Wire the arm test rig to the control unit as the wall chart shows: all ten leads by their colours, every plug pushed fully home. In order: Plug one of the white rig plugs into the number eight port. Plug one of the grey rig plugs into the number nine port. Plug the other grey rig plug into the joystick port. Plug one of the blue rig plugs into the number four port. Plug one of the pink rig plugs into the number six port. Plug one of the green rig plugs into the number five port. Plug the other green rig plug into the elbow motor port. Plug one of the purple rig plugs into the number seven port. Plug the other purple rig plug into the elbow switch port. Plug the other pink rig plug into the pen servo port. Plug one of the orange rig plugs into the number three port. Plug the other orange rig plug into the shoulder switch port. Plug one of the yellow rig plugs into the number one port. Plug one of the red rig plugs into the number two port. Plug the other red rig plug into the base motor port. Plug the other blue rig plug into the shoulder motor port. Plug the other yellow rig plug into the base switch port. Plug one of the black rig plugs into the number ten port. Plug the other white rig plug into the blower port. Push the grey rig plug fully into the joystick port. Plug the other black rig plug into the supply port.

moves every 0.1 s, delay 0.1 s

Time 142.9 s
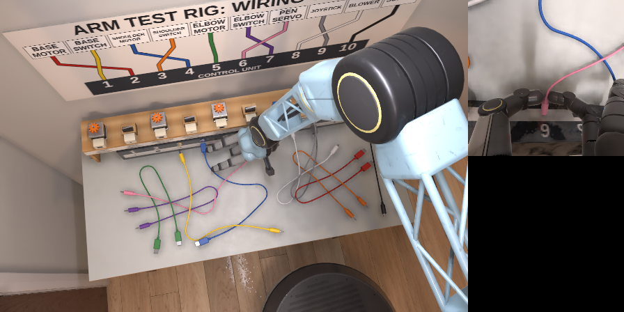C573 R514782343486598511404490473004t500484658i530623659m500512661r470624657e550605306

Rt500504500m500500499
Rt500501499i500502498m500496498r500499501
Rt500503498i500499501m500493496r500495505
Rt500503497i500494505m500490495r500493506
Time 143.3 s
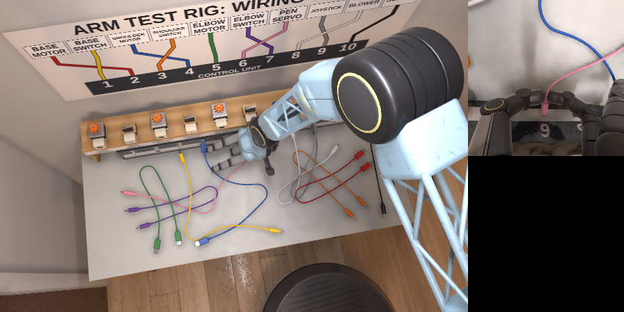C573 R514782343486598511404490473002t500486658i530622659m500511661r470624657e550605306

Ri500491507r500493506
R499498502i500491507r500492506
R499496503t500504498i500492506r500492506
R498496505i500492505r500492506
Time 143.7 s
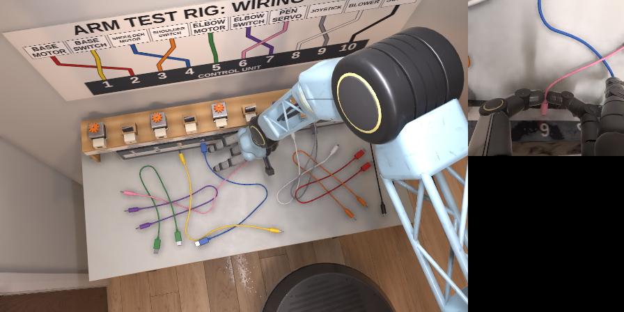C573 R514781343487599511404490473001t500486657i530613667m500510660r470615665e550605306

R497497507i500495503r500492505
R497498509i500496502
R497499511i500495503
R497499512i500494503r500495503
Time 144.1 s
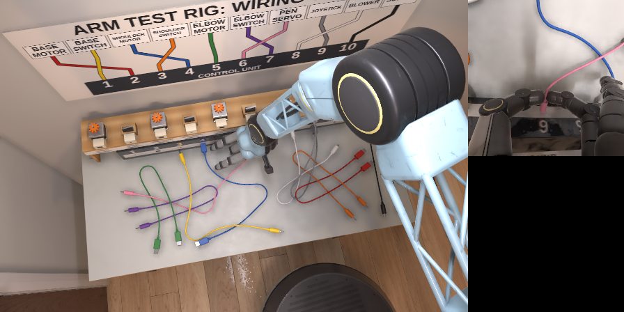C573 R513781344487599511404490473001t500486657i530606671m500510660r470605671e550605306

R497498512i500495503r500494503
R497498510i500496502
hold
Ri500498501m500491495r500497501
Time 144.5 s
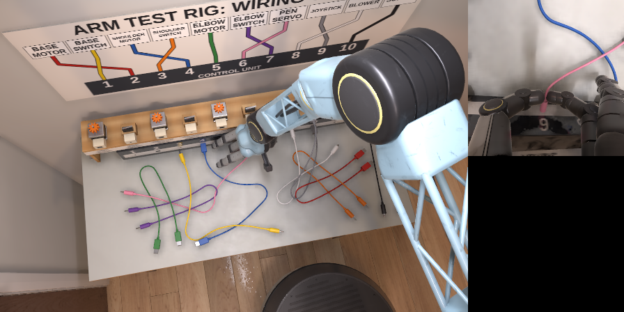C573 R513781346487599510404490473001t500486658i530600674m500510660r470599674e550606306

Ri500498501r500496501
R498498508r500497501
R500498504500500500500t500501499i500506497m500496497r500506497
R501497499t500496500i500515491m500504499r500517491
R501497498t500492501i500524484m500510499r500524485
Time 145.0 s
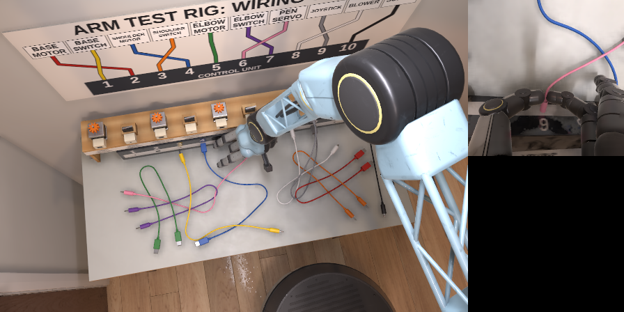C573 R513781346487599511404490473001t500486658i530599675m500510661r470597675e550605306

R501497497t500492501i500520485m500510499r500516489
R502490493t500495500i500510492r500513490
R503479490500502500500t500500499i500505496m500500501
R504467487500509500500t500498500i500504496m500502501
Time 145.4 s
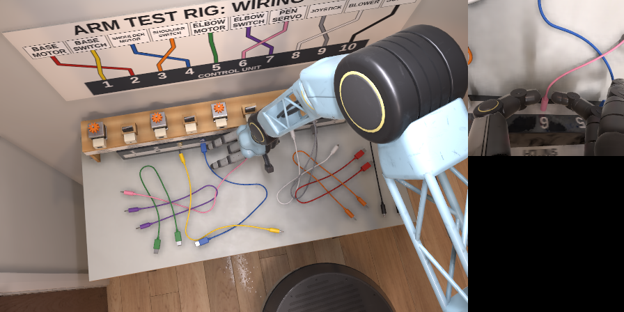C573 R514778344487599511404490473019t500478658i530621660m500520659r470620661e550603305

R504459485500516499500t500494500i500502498m500505500r500501499
R503452483500522499500i500501499
R503449481501525499500m500504500
R504453477501529499500
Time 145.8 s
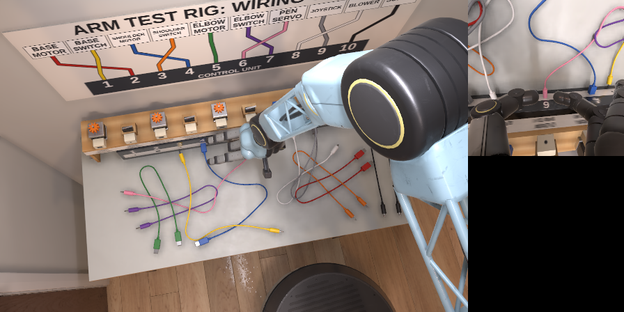C573 R515761338489598514401490495026t500474658i530624657m500524660r470624658e547586294

R504462473501531499500r500502498
R504479471500531499500
R505495469500531499500
R507504467501531498500r500503497
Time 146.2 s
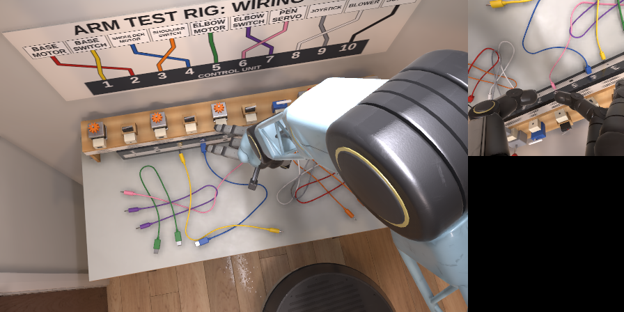C573 R517745327496598518408489538030t500472657i530625657m500525660r470623659e537571273

R507505464501532498500
R506506462501533498500
R507507462501534498500
R508507461501536498500
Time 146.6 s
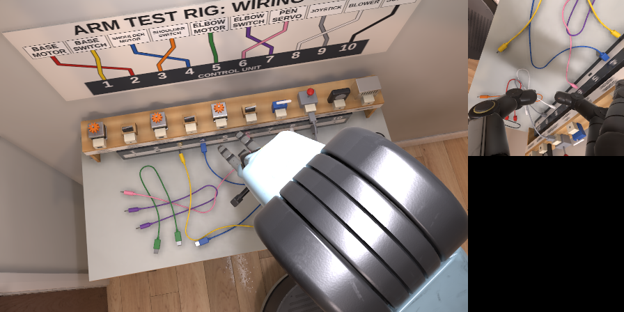C573 R520747311506598519437489577030t500472658i530625657m500525660r470622659e521572257

R508507459501537498500
R508507458500538498500
R507512463500534499500
R506518469500529499500
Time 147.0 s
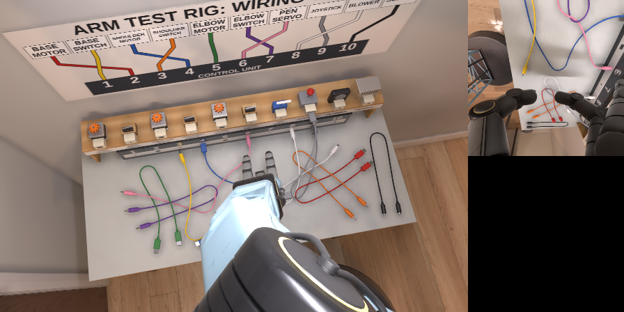C573 R524750294517598512488489599030t500472658i530625657m500525660r470622659e507577239

R505527480500519499500
R502533490500508499500
R501536497499502499500
R501534499
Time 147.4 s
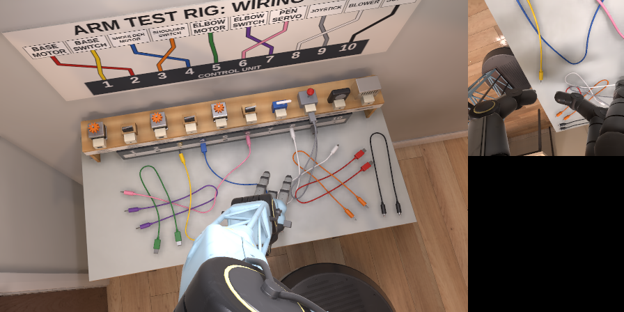C573 R525761284521598507518489598030t500472658i530625657m500525660r470622659e500587237

R501531499
R500528500
R500518500
R500506500500500501500
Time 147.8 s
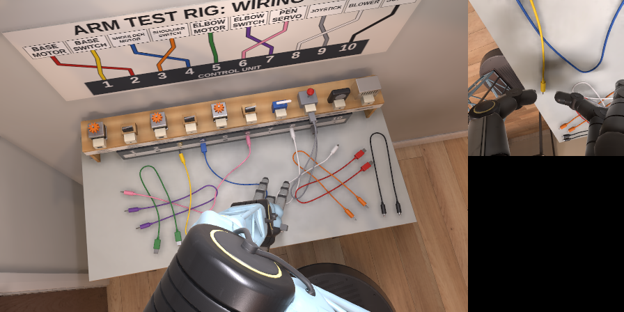C573 R526775284522597506518489598030t500472658i530625657m500525660r470622659e497598245

hold
hold
R502509499500499501500t500501500m500499500r500502498
R504517497500498501500t500505500m500495500
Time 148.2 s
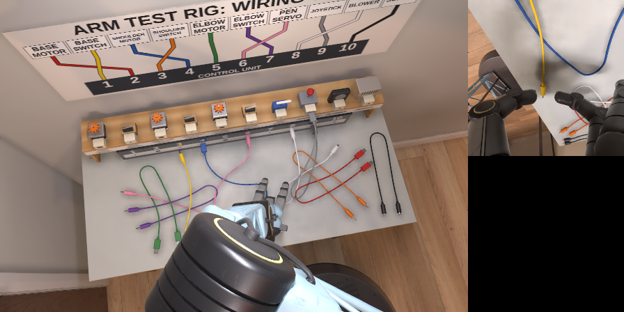C573 R526777284521598507518489598030t500472658i530625657m500525660r470622659e497599248

R505519498
R503516498500499500500t500504500m500495500r500503497
R501513499t500503500
R500510500t500503500m500498500
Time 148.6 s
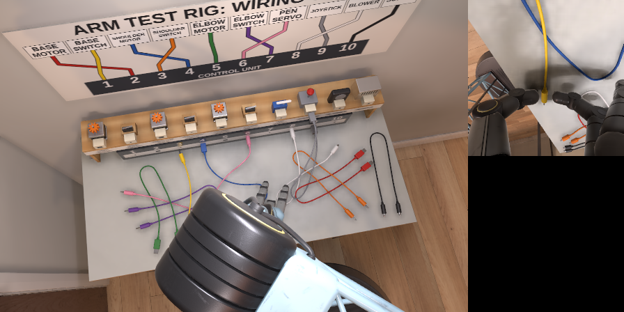C573 R527784283521598507516490598021t500476658i530625657m500521660r470621660e499605255

Rt500501499i500498502m500495498r500503498
Rt500505497i500493506m500488494r500499501
Rt500508496i500493506m500484492r500494504
Rt500506498i500492506m500490496r500492506
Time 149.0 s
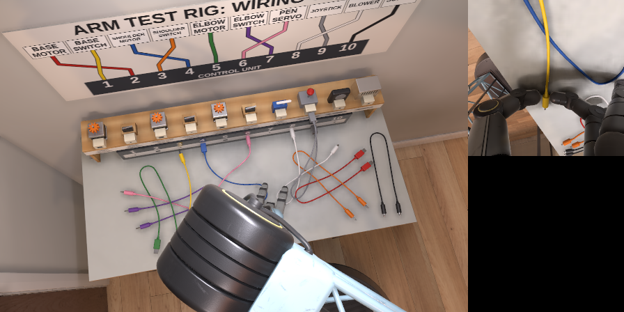C573 R527787283521598507516490598012t500479656i530622659m500514658r470622660e499607257

Rt500509496i500492506m500488494r500492506
Rt500512494i500492506m500485492r500492505
Rt500513494i500492505m500483491r500492505
Rt500514494i500492505r500492505
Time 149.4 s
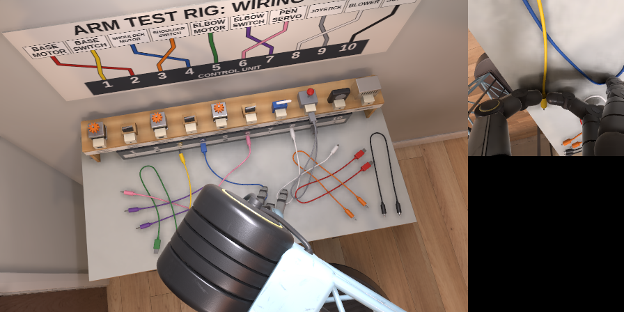C573 R527787283521598507516489598006t500481657i530614666m500510656r470612667e499607257

R500498500t500514493i500492505m500482490r500492505
R500494500i500492505m500481490r500492505
R501487500t500515492i500492505m500480489r500493504
R501482500i500492505
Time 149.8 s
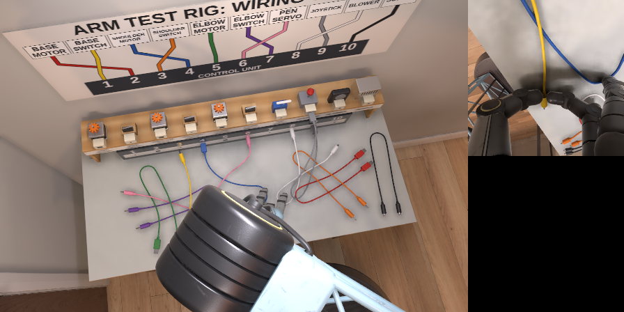C573 R527785283521598507516489598005t500482658i530608670m500511658r470602673e499605256

R500488500t500515491i500493504m500480487
R500496499
hold
hold
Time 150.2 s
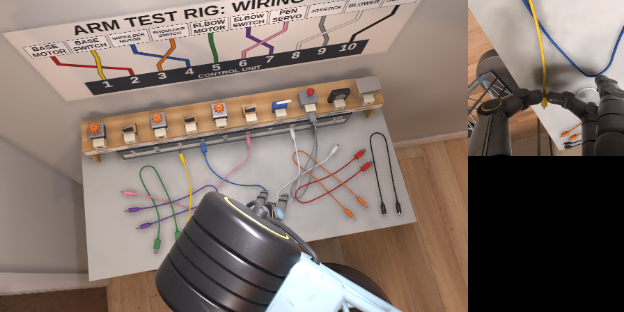C573 R527780283520598507516489598005t500483659i530599675m500511659r470598676e499601253

R496488502500496501500
R491475504500493501500
R487463506500490501500
R484455507500487501500
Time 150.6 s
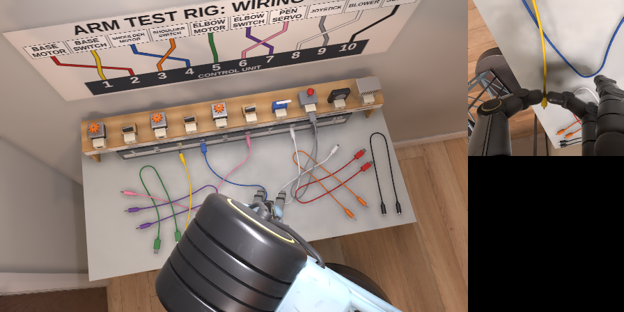C573 R525775284519598508511490599005t500483659i530598675m500511659r470598676e500596251

R483451508499486501500e510461466
R483450508499486501500e512463466
R481450509499487501500e515464469
R481451510499487501500e516467472
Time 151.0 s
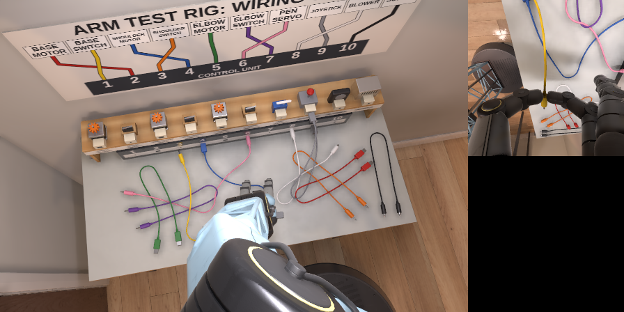C573 R518754287515598511491490599005t500483659i530598675m500511659r470598676e505579238

R480453513499488502500e517471476
R478454514499490502500e518474481
R476455516498491502500e518477485
R476456519498492502500e517480490
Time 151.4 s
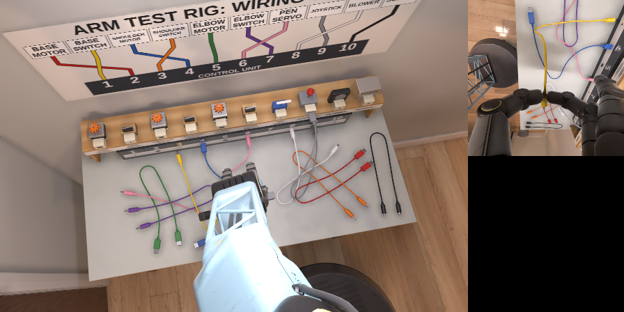C573 R509733292509599512474491596005t500483659i530598675m500511659r470598676e514565228

R475457520498493502500
R474457520498494502500
R474458521498494502500
R474458520498494503500
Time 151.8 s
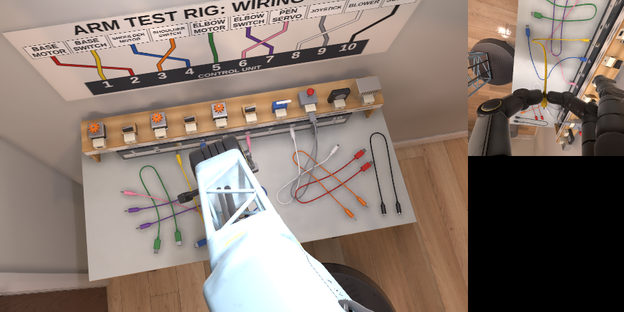C573 R498714300505599510463493593005t500483659i530598675m500511659r470598676e521557225

R474458521498494503500
R475458520498494503500
R477458518498494503500e509493503
R481459516498495502500e509494503
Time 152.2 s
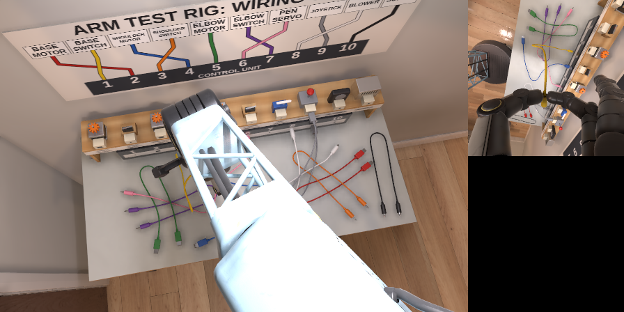C573 R486695309500600507455494589005t500483659i530598675m500511659r470598676e528552226

R484460514498497503500e511493504
R488461512498498503500
R492463509498499503500
R494465507498499503500
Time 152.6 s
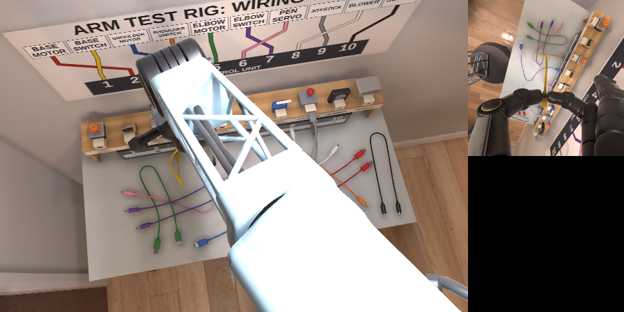C573 R479677315496600504450494586005t500483659i530598675m500511659r470598676e532549227

R496465506498500503500
R497467506498500502500
R497469505499500502500
R497475504499500502500e506496499
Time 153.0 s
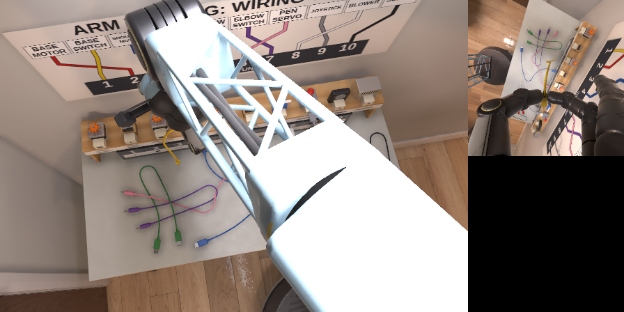C573 R477662318492600501450495586005t500483659i530598675m500511659r470598676e538545228

R498485502
hold
hold
hold
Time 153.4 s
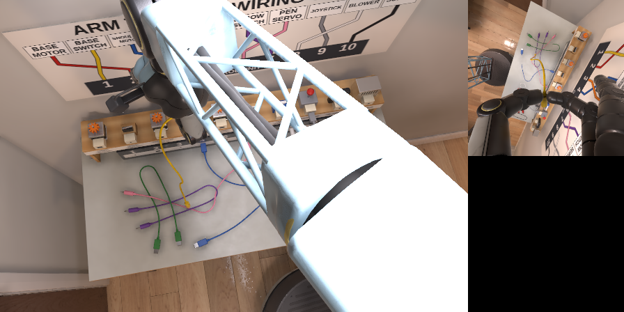C573 R476655319490599501450494586005t500483659i530598675m500511659r470598676e540544227

hold
hold
hold
hold
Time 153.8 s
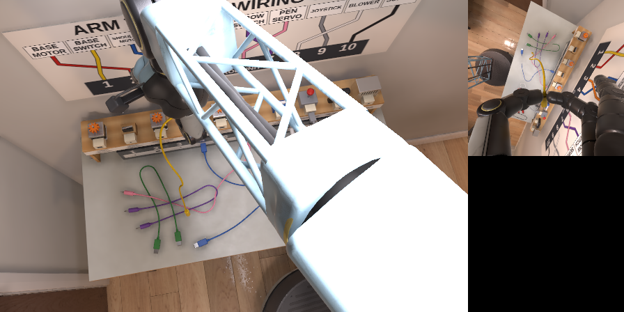C573 R476655319490599500450495586005t500483659i530598675m500511659r470598676e540544227

hold
hold
hold
hold
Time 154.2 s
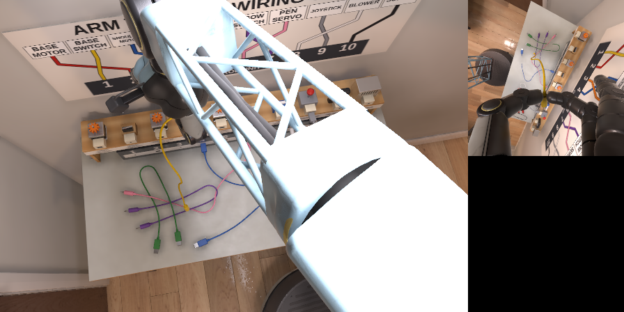C573 R476655319490599500450495586005t500483659i530598675m500511659r470598676e540544227

hold
hold
hold
hold
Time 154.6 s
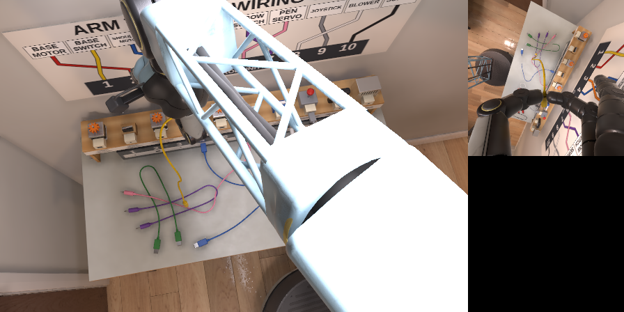C573 R476655319490599500450495586005t500483659i530598675m500511659r470598676e540544227

hold
hold
hold
hold
